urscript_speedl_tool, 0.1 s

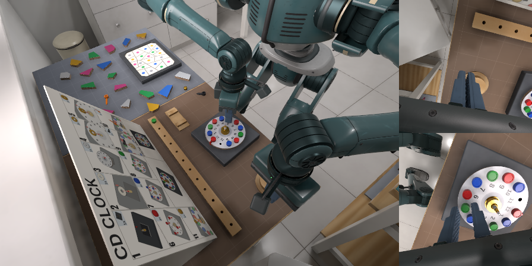R 59 519 437, -1 100 0, -27 0 -96, 21. L 127 474 171, 0 100 -1, -57 0 82, 3. Base. Camera 1332, -5 81 58, 100 6 0

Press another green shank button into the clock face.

speedl(in_tool([-0.001, 0.000, -0.004, 0.00, 0.00, 0.00]), a=5) # right
rq_move(207) # right
speedl(in_tool([0.000, 0.000, 0.000, 0.00, 0.00, 0.00]), a=5) # left
rq_move(240) # left
set_base([0.000, 0.000, 0.00])
